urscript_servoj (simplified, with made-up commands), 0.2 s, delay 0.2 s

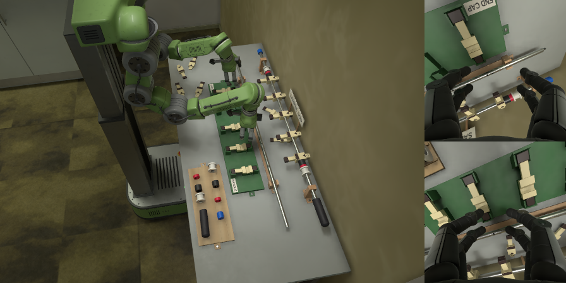R joints 11 -14 50 80 116 153 33, 452 -269 98, 0 0 -100, 32 95 0, 38, tips 18 -27 147, 18 27 146, -18 27 146, -18 -27 146. L joints -30 -23 58 80 113 130 46, 468 69 125, 32 19 -93, 31 91 29, 86, tips 18 51 147, 18 -51 147, -18 -51 147, -18 51 147. Torso joints 797. Base. Camera 179 -1058 1231, 9 56 -82, 99 -17 -1
right: servoj([0.1912, -0.2522, 0.8649, 1.3952, 2.0201, 2.6719, 0.5846])
right: rq_move(177)
right: set_thumb([0.018, -0.027, 0.147])
right: set_index([0.018, 0.027, 0.146])
right: set_middle([-0.018, 0.027, 0.146])
right: set_ring([-0.018, -0.027, 0.146])
left: servoj([-0.5245, -0.3957, 1.0155, 1.3893, 1.9776, 2.2673, 0.7994])
left: rq_move(80)
left: set_thumb([0.018, 0.051, 0.147])
left: set_index([0.018, -0.051, 0.147])
left: set_middle([-0.018, -0.051, 0.147])
left: set_ring([-0.018, 0.051, 0.147])
set_torso([0.797])
set_base([0.000, 0.000, 0.0000])

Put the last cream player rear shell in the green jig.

right: servoj([0.3935, -0.0802, 0.9560, 1.1247, 2.0256, 2.6615, 0.7501])
right: set_ring([-0.018, -0.026, 0.146])
left: servoj([-0.7606, 0.0004, 0.7015, 1.1361, 1.8197, 1.9220, 1.3039])
left: rq_move(78)
left: set_index([0.018, -0.052, 0.147])
left: set_middle([-0.018, -0.051, 0.146])
left: set_ring([-0.018, 0.052, 0.147])
set_base([0.000, 0.000, -0.0002])
